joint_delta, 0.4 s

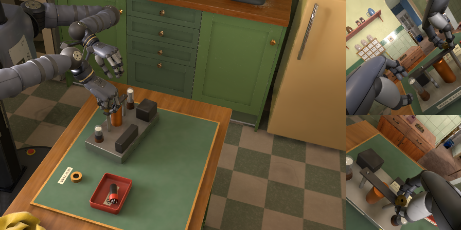R joints 129 46 -116 119 -102 69 -101, 520 -167 167, 2 2 -100, 100 -6 1, 19, tips 14 28 124, 24 61 126, 6 62 126, -10 43 56, -22 42 51. L joints 80 35 -71 135 27 -81 70, 489 6 182, 49 -23 -84, -76 36 -54, 38, tips 14 -20 124, 23 -73 126, 6 -73 125, -10 -41 66, -21 -39 60. Torso joints 611. Camera 881 -1162 1073, -10 74 -66, 98 19 7

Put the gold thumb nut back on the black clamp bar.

R500499500502500503507504t500497500i500502500m500502500r500500500l501499500 L500500500500500500500501t500500500i500500500m500500500r500500499l499500500
